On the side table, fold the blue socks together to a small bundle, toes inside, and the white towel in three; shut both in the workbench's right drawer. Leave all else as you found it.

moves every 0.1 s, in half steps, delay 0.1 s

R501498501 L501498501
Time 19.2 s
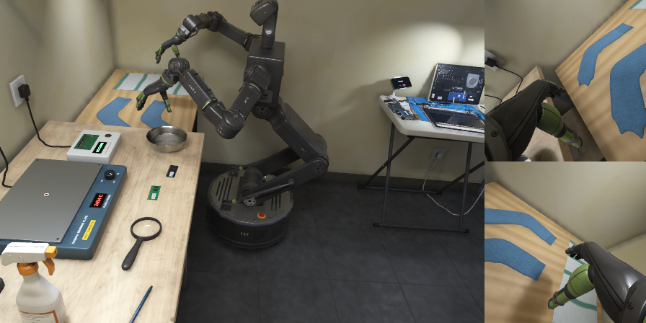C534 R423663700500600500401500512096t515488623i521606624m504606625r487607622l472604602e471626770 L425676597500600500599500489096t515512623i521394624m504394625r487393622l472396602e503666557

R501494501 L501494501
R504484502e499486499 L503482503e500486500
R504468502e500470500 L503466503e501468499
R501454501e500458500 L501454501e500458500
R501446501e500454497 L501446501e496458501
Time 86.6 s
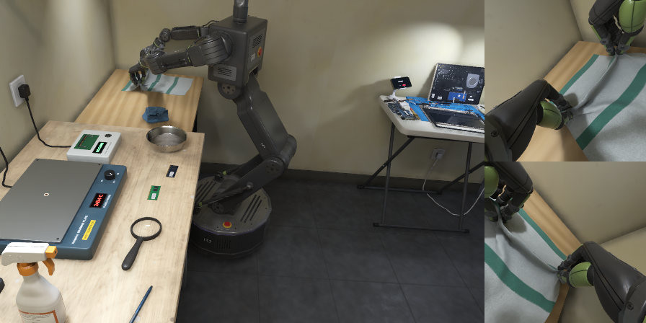C534 R378703786498599514401500489000t518541625i523554627m503544624r488547622l473549609e477641779 L375708740504599512592501462000t515464624i521450626m503451625r487453622l473451609e417646651

L516468494m503506497
Lt503475490
Lm501507496
hold
Lm500507497
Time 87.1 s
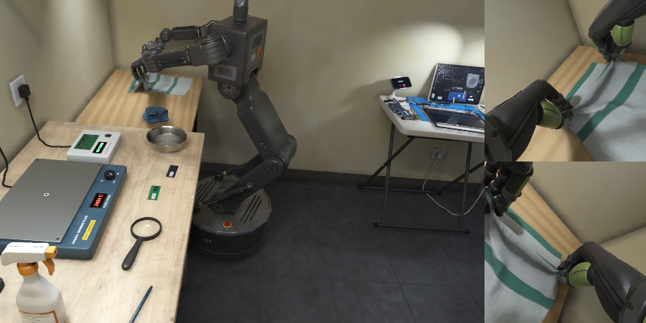C534 R378703786498599514401500489000t518541625i523554627m503544624r488547622l473549609e477641779 L377704740504599511592500462000t515464625i523450626m505450625r487453622l473451609e416645650

R504494499 L503496497
R530476497 L527476497
R564452495 L558452495
R588444495t500525489i497483493 L578446493t503473489i497516493
R598452494t500530485i496480491m502495497 L588456492t503468486i496518492m501509496e493492493
R601472494t501535482i495478490m502494497 L588474492t504464483i497521490m501510495e499498499
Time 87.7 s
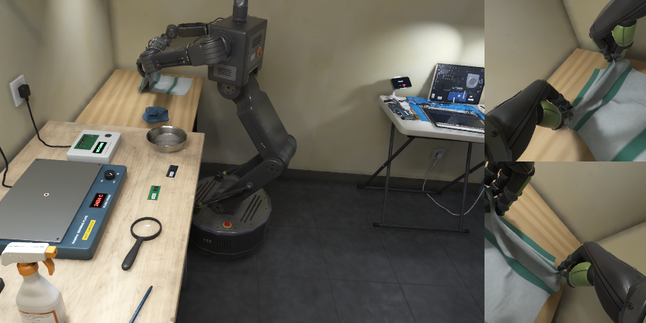C534 R392695785497599514401499489000t519542625i525554627m503543624r488547622l473549609e494636789 L390695739504599512592501462000t515464625i521450626m504450626r487453622l473451609e413643646

R602490493t501538479i493476489m501493496 L589492493t506460479i498524488m501511494e505506506
R602508493t503541475i494473487m500490494 L591510492t506456475i496525487m500512493
R598520494t504544471i494470484m501490493 L588520492t505461480i497523489m499511494
R591534495 L578534493t503468485i498519491m497508495
R579542495 L568542494t502475490i498515493m498507496
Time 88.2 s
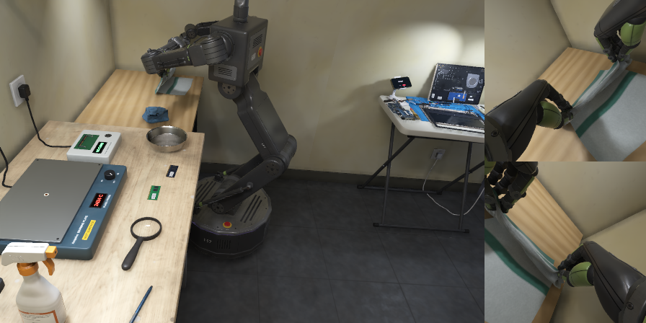C534 R418696784497599514401499489000t518543624i523554627m504544624r488547622l473549609e518633795 L414697738504599512592501462000t515464625i521450625m506451626r487453622l473451609e417649648

R568550494 L561548495t503474489
R564554495t504542473i495470485m501490494 L555554495t503475490i499516493e522530512
R554556496t502536479i496474488m501492495e528498498 L547558495e529542508
R543556496t501531484i496477490m501493497 L537556496e535550503
R524538497t501523488i497483493m500499498r499503500l499504500 L523538495t502481493i499511496m500503498r500496500l499497501e525534501
